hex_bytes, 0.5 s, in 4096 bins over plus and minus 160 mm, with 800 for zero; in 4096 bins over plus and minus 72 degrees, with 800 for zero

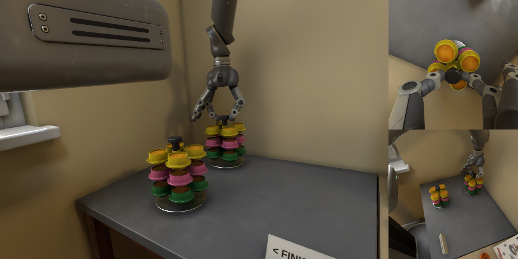R 98 141 831, 0 100 0, -97 0 24, 30, tips 0 -28 175, 30 107 170, 0 25 178, -30 106 171. Camera 324, -2 22 98, 100 8 0

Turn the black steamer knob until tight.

8038068028017FAE41E688008008008007988348008008008007B082A
